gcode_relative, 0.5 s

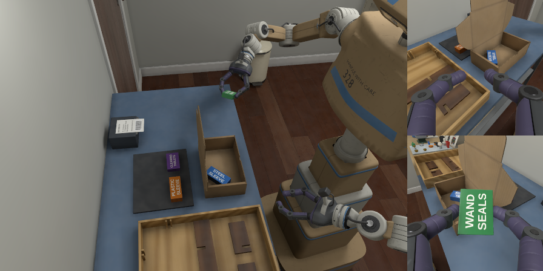R 455 -245 225, 59 71 -37, 77 -64 0, 39, tips 0 -27 146, 0 29 147. L 455 244 226, 59 -72 -38, -77 -64 0, 24, tips 0 20 146, 0 -20 146. Base. Camera 805 638 1041, -17 -64 -75, -96 27 0

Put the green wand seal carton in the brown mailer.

T1 G91 G1 X0.1 Y0.9 Z0.2 A0.0 B0.0 C0.0 S24.3
T2 G91 G1 X0.1 Y0.9 Z-0.2 A0.0 B0.0 C0.0 S24.1
M100 (base) 20.7 46.5 -11.2
